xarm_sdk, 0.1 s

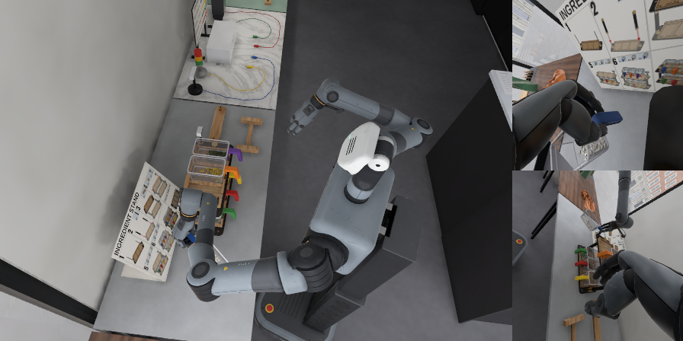R 330 -398 380, 29 -11 -95, 33 94 0, 44, tips 16 16 124, 26 77 125, 6 77 124, -13 41 66. L 545 160 180, -29 -13 -95, -35 -91 23, 18, tips 16 -27 123, 25 -62 124, 6 -62 125, -14 -61 120. Base. Camera 142 534 1462, 20 -51 -84, -90 -43 5
right.set_servo_cartesian([329.9, -398.4, 380.1, -179.8, 18.1, 160.6])
right.set_gripper_position(390)
right.move_thumb(16.4, 16.1, 123.8)
right.move_index(26.2, 76.7, 125.0)
right.move_middle(5.6, 76.8, 124.5)
right.move_ring(-13.1, 40.5, 66.4)
left.set_servo_cartesian([544.7, 160.3, 180.5, 166.2, 12.4, -24.0])
left.set_gripper_position(159)
left.move_thumb(16.0, -27.5, 122.9)
left.move_index(24.9, -62.2, 124.5)
left.move_middle(5.6, -61.6, 124.8)
left.move_ring(-13.8, -60.8, 120.5)
base.move(0.0, 0.0, 0.0)

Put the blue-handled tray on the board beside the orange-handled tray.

right.set_servo_cartesian([329.8, -398.2, 380.2, -179.8, 18.1, 160.6])
right.move_thumb(16.5, 16.2, 123.8)
right.move_ring(-13.2, 40.5, 66.1)
left.set_servo_cartesian([537.1, 150.3, 197.4, 166.2, 12.4, -33.5])
left.set_gripper_position(28)
left.move_thumb(21.7, -65.7, 105.1)
left.move_index(22.9, -39.6, 115.2)
left.move_middle(5.6, -47.6, 117.9)
left.move_ring(-13.8, -56.1, 118.7)
